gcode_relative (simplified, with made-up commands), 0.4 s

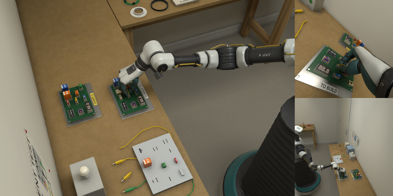R 555 -601 45, 9 -4 -99, 97 -20 10, 0, tips 14 39 124, 23 54 125, 6 53 125, -10 43 56, -22 42 51. Base. Camera 953 172 1140, -33 -51 -80, -84 55 -1

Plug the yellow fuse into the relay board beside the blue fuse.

G91 G1 X-0.2 Y1.0 Z-1.8
M100 (thumb) 0.5 2.1 -1.1
M100 (index) 0.0 -2.1 -1.5
M100 (middle) 0.3 -2.3 -0.9
